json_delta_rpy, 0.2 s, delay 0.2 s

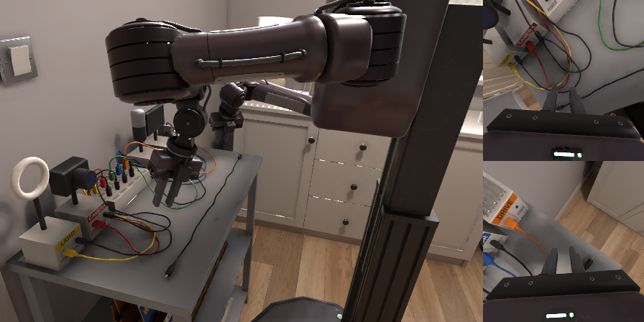R 450 -339 72, 26 -33 -91, -79 -62 0, 23. L 446 149 112, 28 19 -94, -62 -71 -33, 23. Base. Camera 125 759 567, 19 -87 -45, -97 -24 5

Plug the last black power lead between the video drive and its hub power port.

{"right": {"position": {"x": -16.7, "y": -1.0, "z": -2.5}, "rotation": {"roll": -0.1, "pitch": -0.1, "yaw": -8.1}}, "left": {"position": {"x": -12.7, "y": 20.5, "z": -9.4}, "rotation": {"roll": 6.9, "pitch": 7.7, "yaw": -7.0}}}
